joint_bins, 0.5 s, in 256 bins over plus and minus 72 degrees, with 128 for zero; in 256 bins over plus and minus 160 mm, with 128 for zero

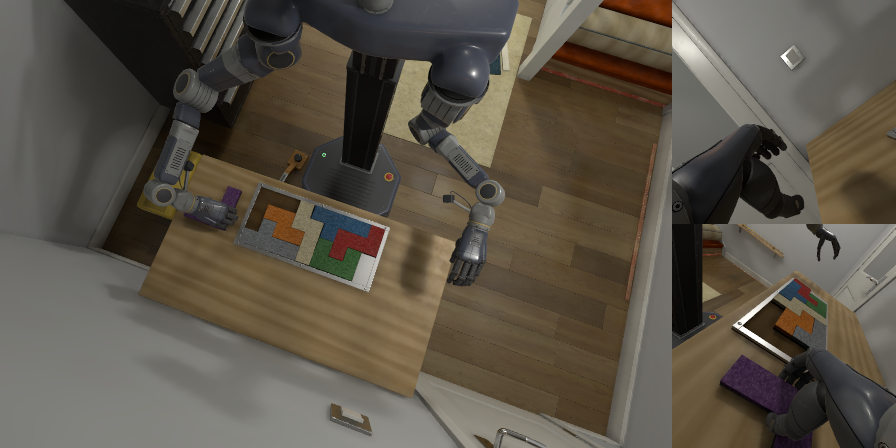R joints 59 58 -82 55 96 -87 -97, 454 -325 839, -11 0 -99, -1 100 0, 48, tips 15 13 124, 21 75 126, 4 76 126, -13 76 121, -28 69 109. L joints -16 -14 69 111 72 -57 -60, 407 412 971, 60 2 -80, -80 1 -60, 68, tips 15 -6 124, 21 -88 126, 4 -88 125, -13 -89 121, -28 -91 108. Torso joints 638. Base. Camera 584 113 1956, -19 -6 -98, -34 94 1

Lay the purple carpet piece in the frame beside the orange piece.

128 128 128 128 128 128 128 74 131 162 118 127 112 123 128 118 125 129 122 127 129 129 128 128 128 128 128 128 128 128 181 128 128 128 128 128 128 128 128 128 128 128 128 128 128 128 128 128 128 128
